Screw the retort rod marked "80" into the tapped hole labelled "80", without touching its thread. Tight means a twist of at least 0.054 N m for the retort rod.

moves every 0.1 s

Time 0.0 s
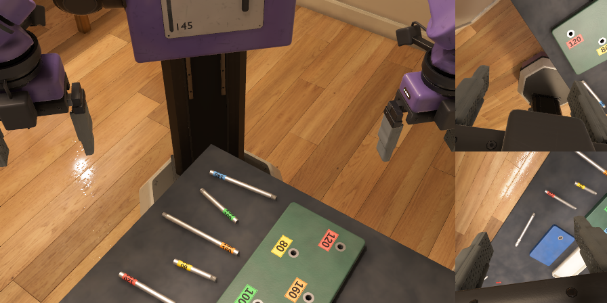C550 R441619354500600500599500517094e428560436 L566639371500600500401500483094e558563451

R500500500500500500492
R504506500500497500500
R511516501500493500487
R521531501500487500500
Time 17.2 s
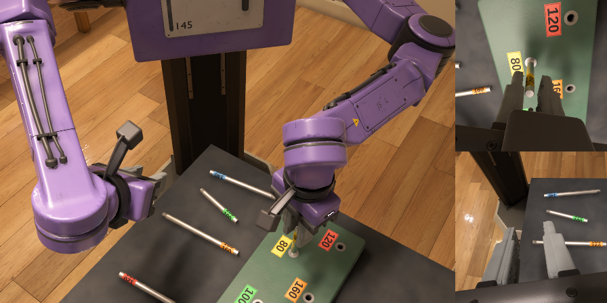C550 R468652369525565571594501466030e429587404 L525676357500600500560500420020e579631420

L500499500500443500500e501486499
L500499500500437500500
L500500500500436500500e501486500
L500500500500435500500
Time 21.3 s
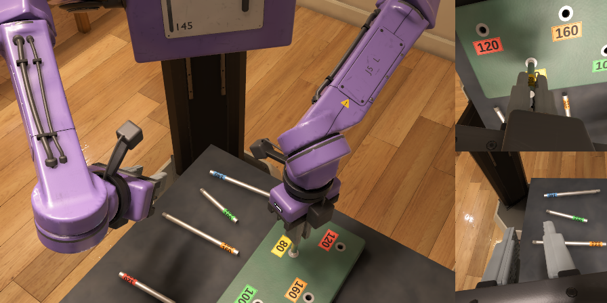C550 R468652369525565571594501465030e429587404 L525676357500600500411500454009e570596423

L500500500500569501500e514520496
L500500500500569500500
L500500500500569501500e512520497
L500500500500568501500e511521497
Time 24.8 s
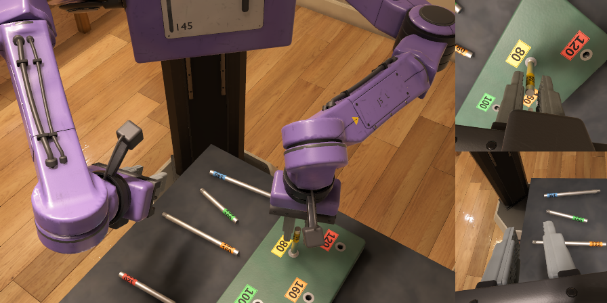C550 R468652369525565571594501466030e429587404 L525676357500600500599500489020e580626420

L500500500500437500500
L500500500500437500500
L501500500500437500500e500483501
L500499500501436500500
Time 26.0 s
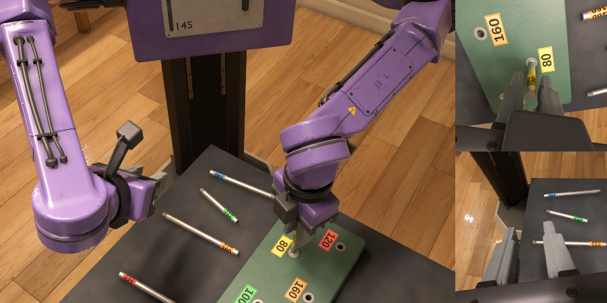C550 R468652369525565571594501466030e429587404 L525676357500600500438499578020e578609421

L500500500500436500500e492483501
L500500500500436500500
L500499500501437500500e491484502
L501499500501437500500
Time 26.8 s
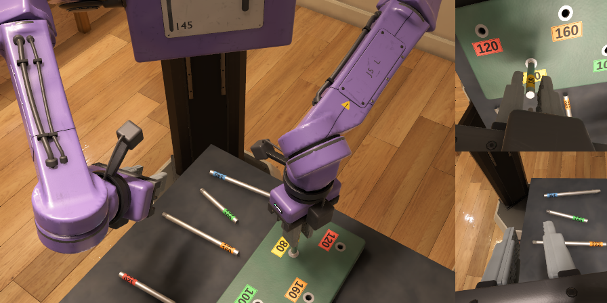C550 R468652369525565571594501466030e429587404 L525676357500600501422500438020e570596423

L500499500500436500500e486484503
L500500500500440500500
L500500500500459500500
L500500500500479500500
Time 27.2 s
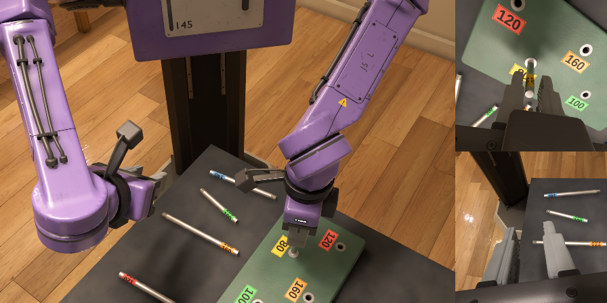C550 R468652369525565571594501466030e429587404 L525676357499600500481500402020e565591424

hold
L501500501500499500480
hold
hold
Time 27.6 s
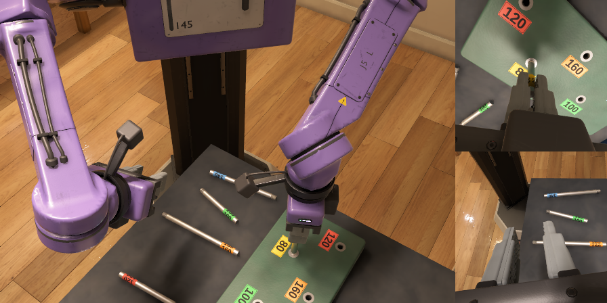C550 R468652369525565571594501466030e429587404 L525676357499600500487500401009e565590425

hold
hold
hold
L500500500500525500500e508508498
L500500500500550500500
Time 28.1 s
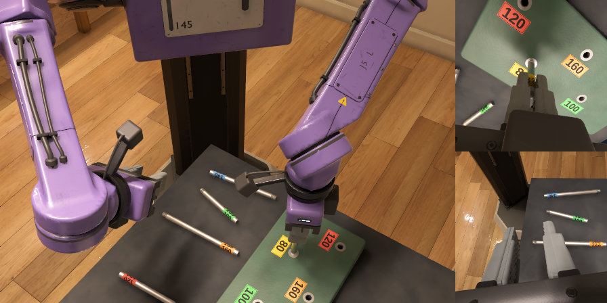C550 R468652369525565571594501466030e429587404 L525676357499600500479500402009e565591424

L500500500500567500500e518519496
L500500500500572500500
L500500500500572501500e518522496
L500500500500572501500
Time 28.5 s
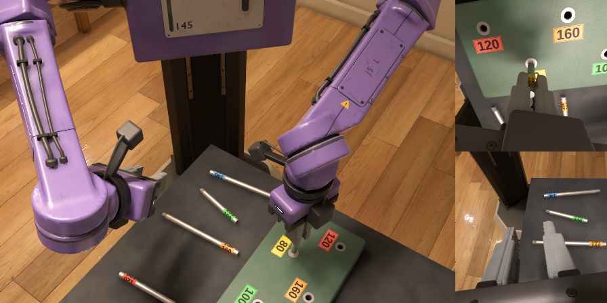C550 R468652369525565571594501466030e429587404 L525676357500600500413500451009e571598423

L500500500500572501500e514522496
L500500500500573501500
L500500500500573500500e511522497
L500500500500573500500
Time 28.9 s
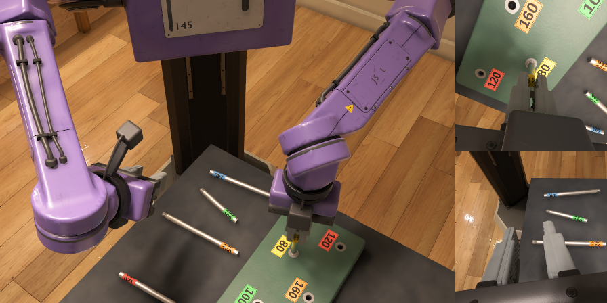C550 R468652369525565571594501466030e429587404 L525676357500600500407500537009e576605422

L501500500500573501500e509521498
L501500500500572501500
L501500500500572501500e507522498
L501500500500572500500
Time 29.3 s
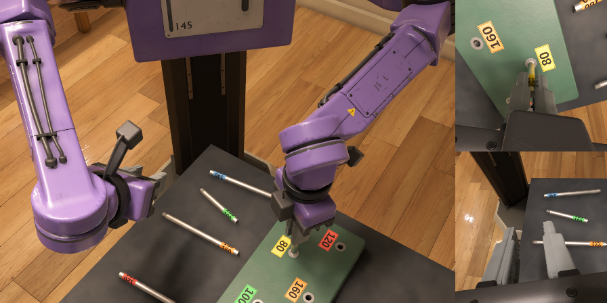C550 R468652369525565571594501466030e429587404 L525676357500600501471499596009e578612421

L501500500500573501500e505522498
L501500500500573501500
L501500499500573501500e503521499
L501500499500572501500
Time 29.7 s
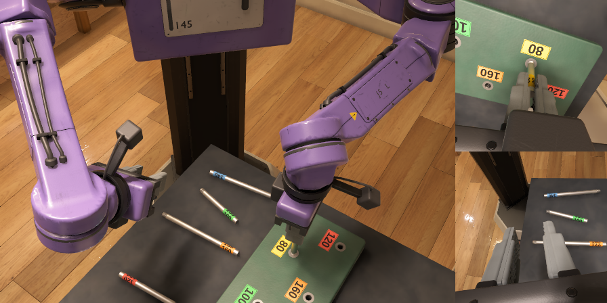C550 R468652369525565571594501466030e429587404 L525676357500600501557500582009e580619420

L501500499500572501500e501520499
L501500499499572501500
L501500499499573501500e501518500
L500500499499573500500e499518500
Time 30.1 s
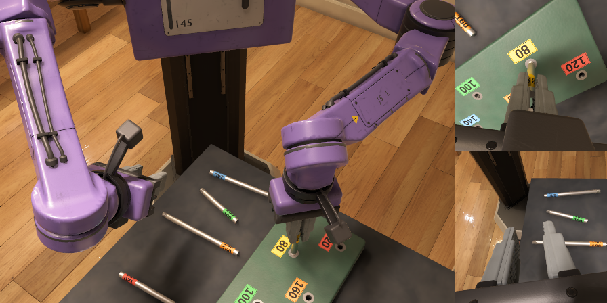C550 R468652369525565571594501466030e429586404 L525676357499600501600501507009e580625420

L500500499500573500500
L500500499500573501500e497520500
L500500499500573501500
L500500499500569501500e496518500
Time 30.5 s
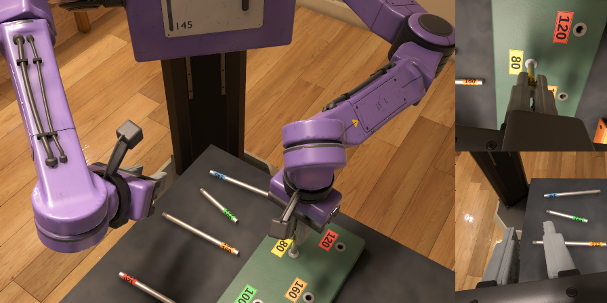C550 R468652369525565571594501466030e429587404 L525676357500600501568501426009e579632420

L500500499499548501500
hold
hold
L499500499500501500500
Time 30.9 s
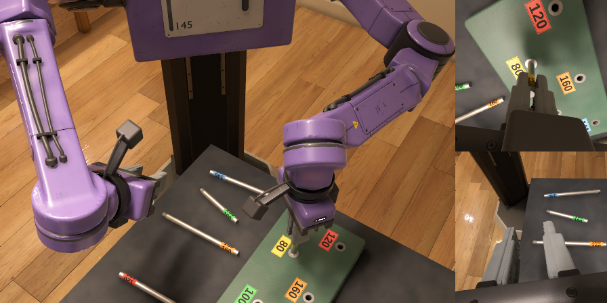C550 R468652369525565571594501466030e429587404 L525676357500600500532500405009e579635420

hold
hold
L500500500500500500500
hold
hold
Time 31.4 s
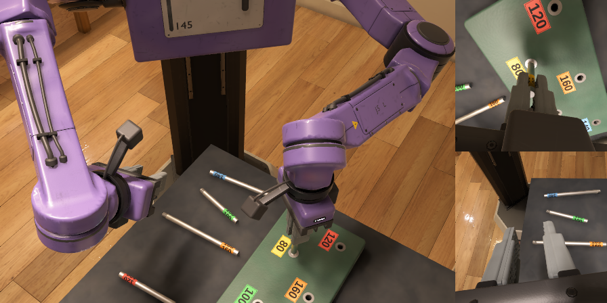C550 R468652369525565571594501466030e429587404 L525676357500600500531500405009e579635420

hold
L500500499500476500511
L499500499500453500500e502489500
L499500500500437500500
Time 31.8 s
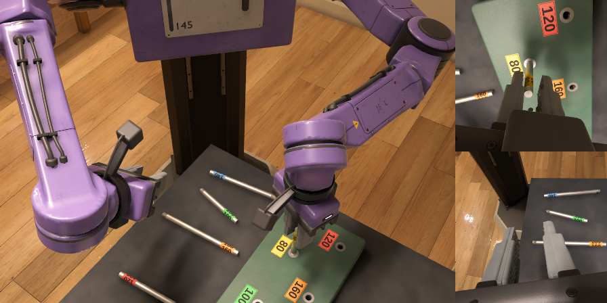C550 R468652369525565571594501466030e429587404 L525676357500600500561500421020e579633420

L499499501500433500500e503484500
L499499501500432500500
L499500500500432500500e502484500
L500500500500433500500
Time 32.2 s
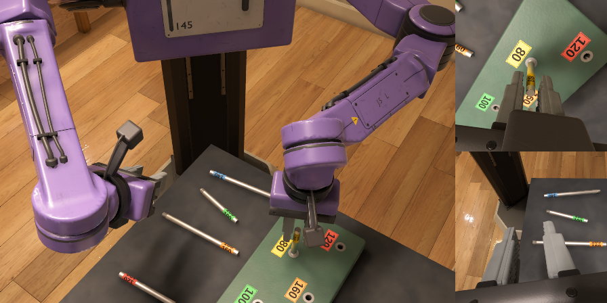C550 R468652369525565571594501466030e429587404 L525676357500600500600500492020e580627420

L500500500500433500500e500484500
L501499500500433500500
L500499500501432500500e499483501
L500499500501432500500
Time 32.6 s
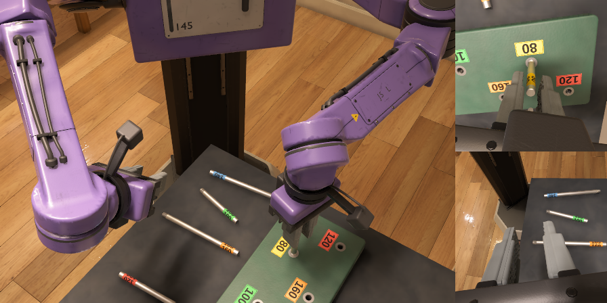C550 R468652369525565571594501466030e429587404 L525676357499600500573500568020e580621421

L500500500501432500500e497484500
L500500500500433499500
L500500501500433499500e497485501
L500499501500433499500
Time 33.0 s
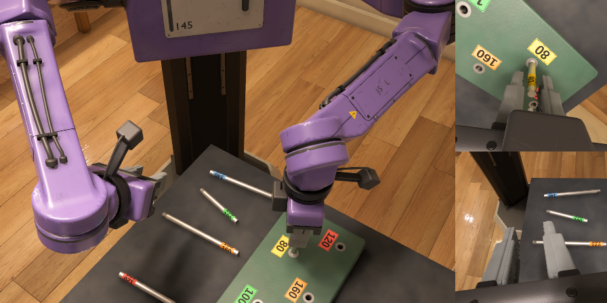C550 R468652369525565571594501466030e429587404 L525676357500600500499500600020e579615421

L500499501500432500500e496484501
L500499500500432500500
L500500500500432500500e494484501
L500500500501433500500
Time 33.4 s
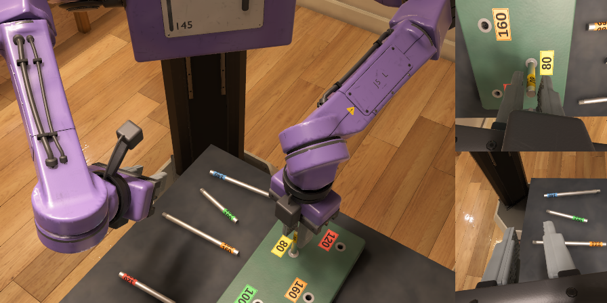C550 R468652369525565571594501466030e429587404 L525676357500600500425500566020e577608421

L500500500501433500500
L500499500500433500500e491482502
L500499500500432500500
L500499500500432500500
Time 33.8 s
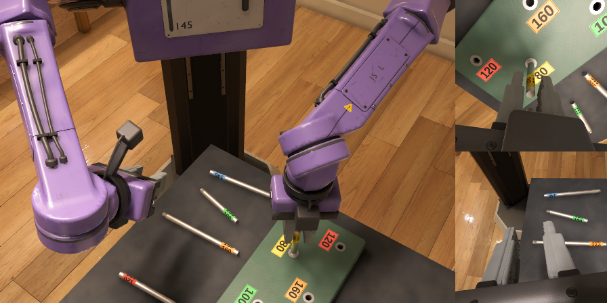C550 R468652369525565571594501466030e429587404 L525676357499600500401499489020e574602422

L501500500500433500500e487482502
L500500500500433499500
L500500500500433500500e486484503
L500499500500432500500
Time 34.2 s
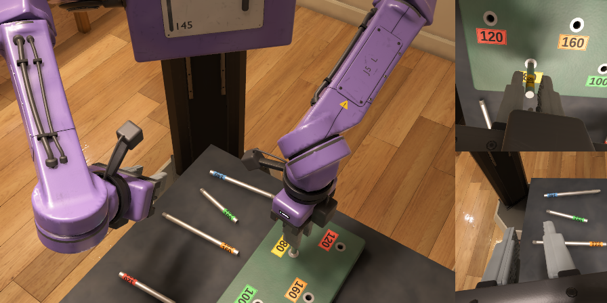C550 R468652369525565571594501466030e429587404 L525676357500600500441500419020e569595423

L500499500500436500500e485486503
L500499500500456500500
L500500500500478500500
hold
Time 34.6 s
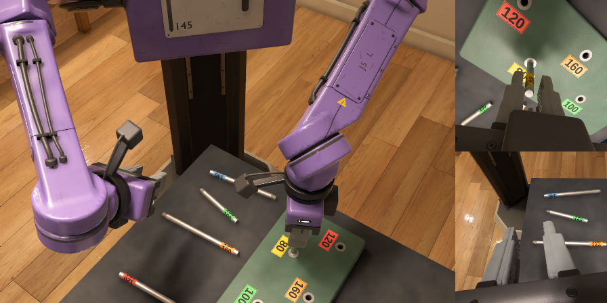C550 R468652369525565571594501466030e429587404 L525676357499600500487500401020e565591424

L501500501500499500480
hold
hold
hold
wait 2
